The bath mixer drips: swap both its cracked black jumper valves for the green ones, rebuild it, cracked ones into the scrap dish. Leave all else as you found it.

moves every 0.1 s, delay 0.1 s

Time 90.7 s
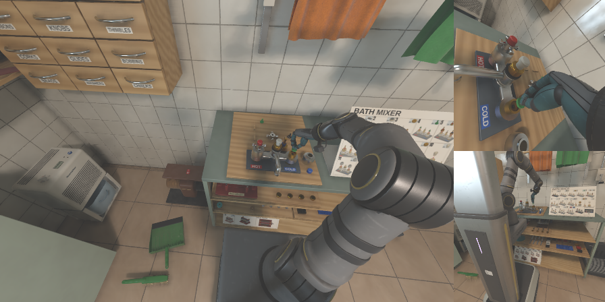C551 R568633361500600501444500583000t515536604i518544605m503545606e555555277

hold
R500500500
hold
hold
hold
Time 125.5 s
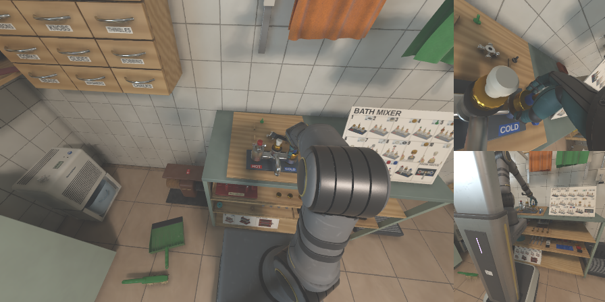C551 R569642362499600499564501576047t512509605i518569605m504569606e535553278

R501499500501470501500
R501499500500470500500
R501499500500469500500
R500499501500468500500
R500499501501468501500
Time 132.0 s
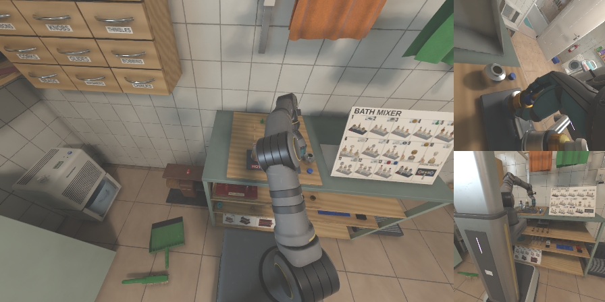C551 R569642362501600501539500408034t512515604i517562605m503561605e527580311

R501499499500550501500
R501499499500535501500
hold
hold
R501499499500501501500
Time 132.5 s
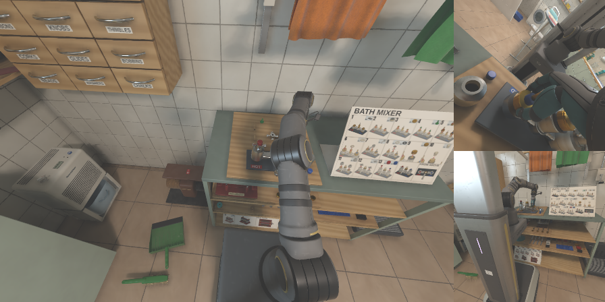C551 R569642361501600500482500402034t512515604i517562605m503561605e539588317

hold
Rt504526493i500484496
Rt502513498i500492499m501496499
Rt500499500i499500500m500501500
R501499499500492501500i499501500
R501499500500478500500t500499500i500502500m500502500
R500500501500461500500t500499500i500502500m500502500
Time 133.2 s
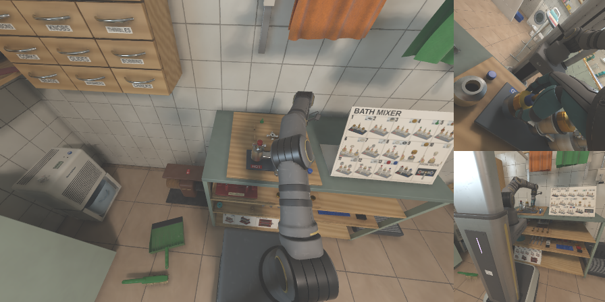C551 R569642361500600500487500401038t511512605i517563605m503563605e539588317

R500500501500447500500t500498500i500503500m500503500
R500499501500438500500t500494500i500506500m500506500
R500499501500434500500t501496500i501504500m500504500
R500499501500433499500t501499500
R500499501500433499500
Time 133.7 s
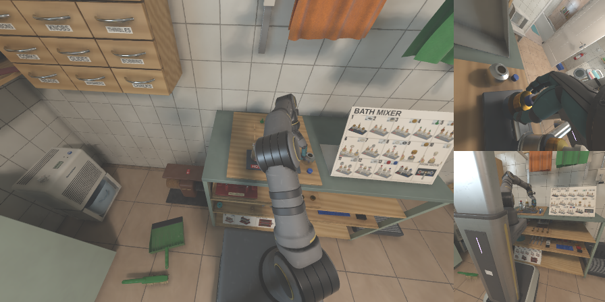C551 R570642362499600500566501425048t512508605i518569605m503569605e526578310

R499499501500432499500
R499499501500432500500
R498500500500433500500t500501500
R499500500500433500500
R498501500501436500500
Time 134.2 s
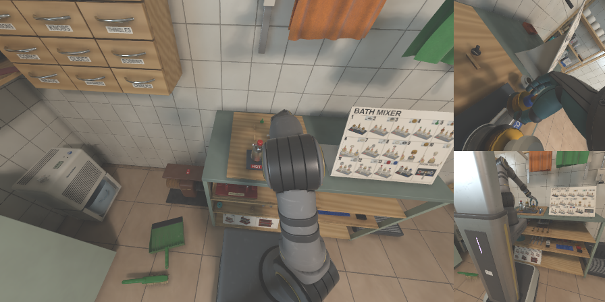C551 R570642362500600500598500518047t512509605i518569605m503569605e524560290

R498501500501439501500
R498500500501445501500
R500499500501455500500
R501498500501463500500
R501499500500468500500
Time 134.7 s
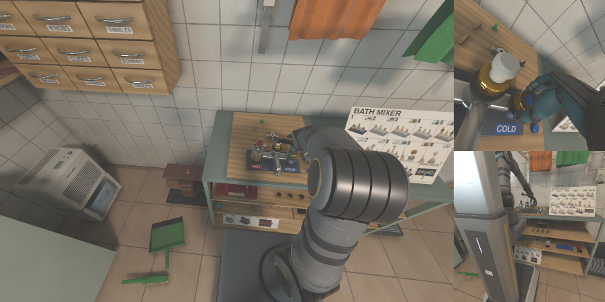C551 R568643362500600499550501586047t513509605i518569605m503569605e537552277

R501499500500469500500
R501499501501467500500
R500499501501465501500
R499498501501463502500
R499496501501457502500
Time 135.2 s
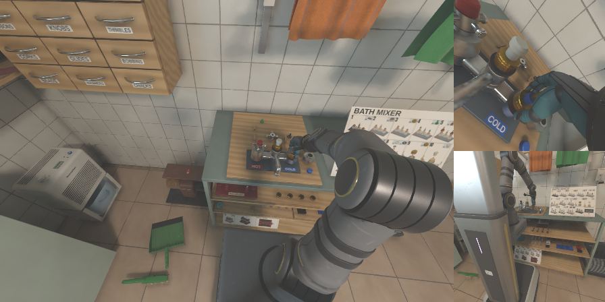C551 R569643362501600499502501600047t513509605i518569605m503569605e547552275

R499492501501448501500
R500489500500439501500
R501489499500435500500
R501491499500433501500
R501495499500433501500
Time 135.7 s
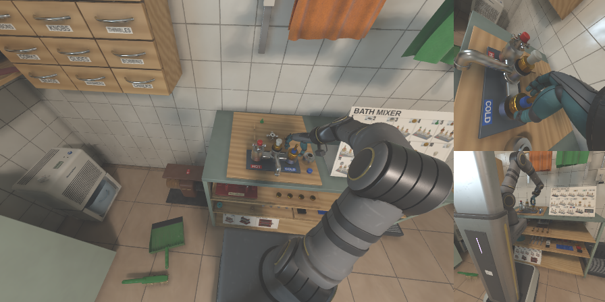C551 R568639362501600501425500566047t513509605i518569605m503569605e558557282

R501498499499433500500
R502500498499434500500
R502502498499434499500
R502506499499434499500
R501510500499438499500
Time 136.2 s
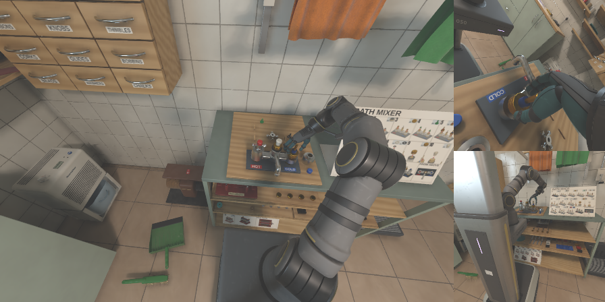C551 R569638361500600501405500470047t513509605i518569605m503569605e567572298

R501513500499446499500
R501511499499460499500
R501507499499478499500
hold
hold
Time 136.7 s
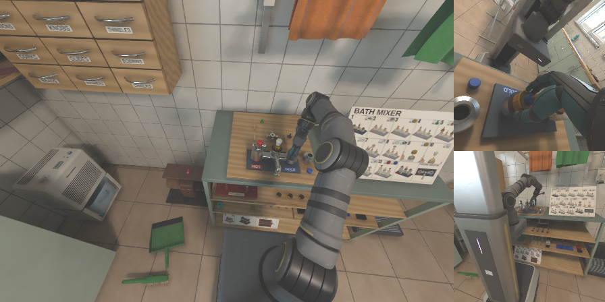C551 R569642361499600501442500418047t513509605i518569605m503569605e564584309

R500500500
hold
Rt500505500i500495500m500495500
Rt500511500i500489500m500489500
Rt500512500i500488500m500488500
Rt500501500i499500500m500501500
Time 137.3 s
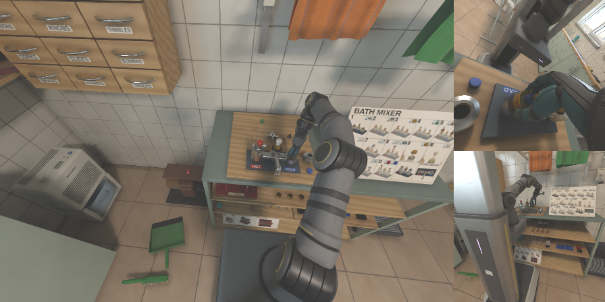C551 R569642361500600500443500418036t512514605i518563606m503563606e564584309

R500500500500501500500t501511498i499496499m501500499
Rt502522494i499489497m501496497
R500500500500507500500t502527492i500484496m501493497
R500499499500518500500t502525493
R499499499500532500500t503528492i499481495m500489498
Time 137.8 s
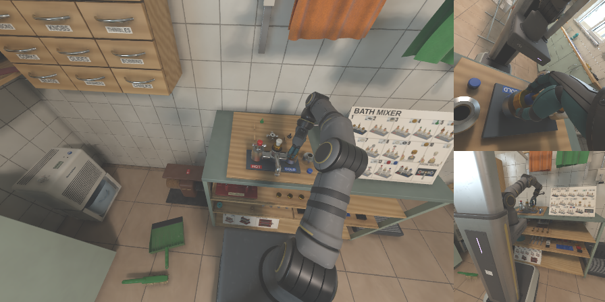C551 R569642361500600500439500421034t512515604i518562605m504563605e564584309

R499499499500547500500
R499499500500558500500i499482495
R499499500500563501500m500491497
R499499501500564501500
R499499501500564501500
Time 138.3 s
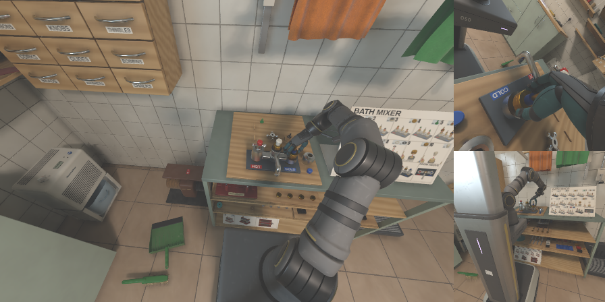C551 R569643361500600500401500487034t512515605i518562605m503561605e568574299

R499499501500564500500
R499499501500564500500
R500499501500559500500
R500499501501551500500
R501499501501537500500t508529491
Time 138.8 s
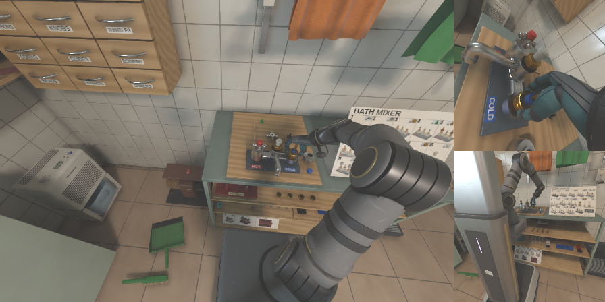C550 R568643362500600499433500574033t508515604i519561605m503562605e561559284

R501499501501521500500
R501499501500509500500t512529491
hold
Rt514529491m500490497
hold
R501499501500499500500t508516497i498491498m500494499
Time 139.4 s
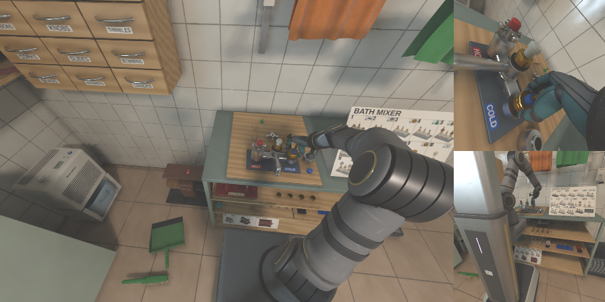C551 R568643362500600500454500589033t507516604i520561605m503562605e556555279

R501498501500497500500t500502500i500499500m500499500
R500498501500496500500t499499500i500501500m500501500
R500498500500497500500t499499500i500501500m500502500
R500499500t500499500i500502500m500503500
Rt500498500i500502500m500503500
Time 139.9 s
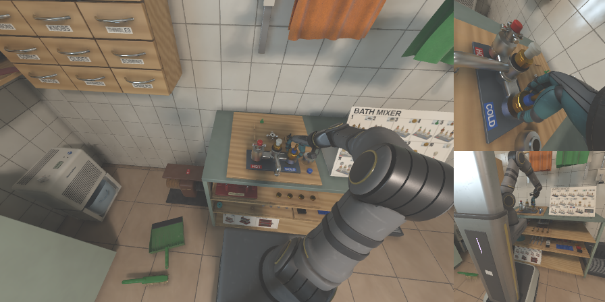C551 R568642362500600500450500586038t506513604i520563605m503564605e556556279

Rt502493500i499507500m500506500
Rt504496500i499505500m500504500
Rt505498500i499504500
R500498500t504498500i499504500m500503500
R500493500t503493500i499509500m500508500
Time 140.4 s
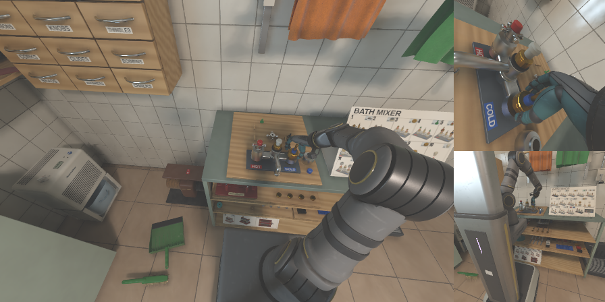C551 R568642362500600500450500586048t511508604i519569605m503569605e556556279

R502487500500499500500t501490500i499511500m500511500
R506483501500498500500t501492500
R515485502500496500500
R527492504500494500500
R538501506500492500500
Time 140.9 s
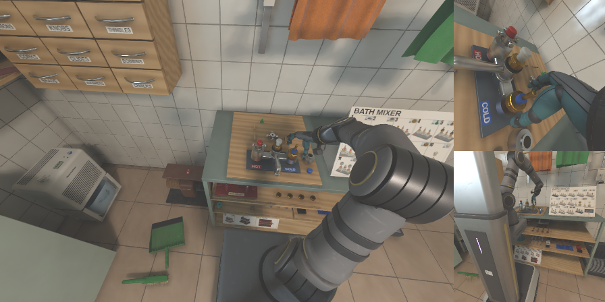C551 R572636362500600500447500585069t513498604i518580605m503580605e556555278

R545510507500491500500
R544518506500491500500
R535523505500492500500
R523523503500494500500e517519516
R512519502500496500500
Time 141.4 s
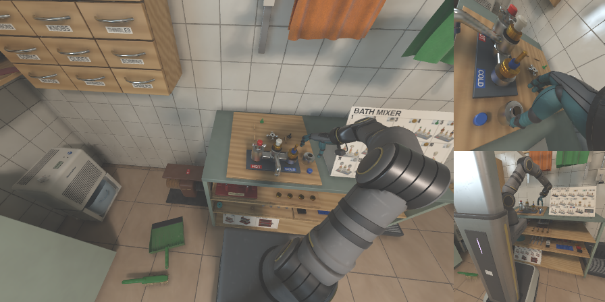C551 R589643364499600500436500577070t513498604i518580605m503580605e567564286

R504513501
hold
R500503500
hold
hold
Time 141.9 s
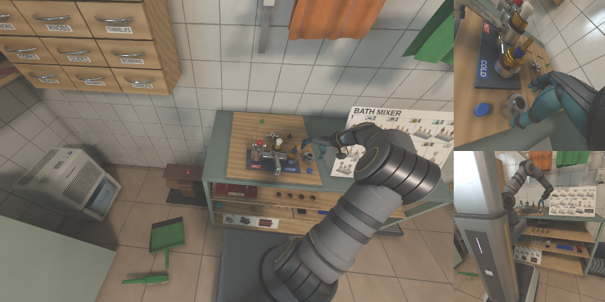C551 R591647365499600500434500575070t513498604i518580605m503580605e570567289

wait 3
R500505500
R500511500
R501517500
R501519501
R500517500
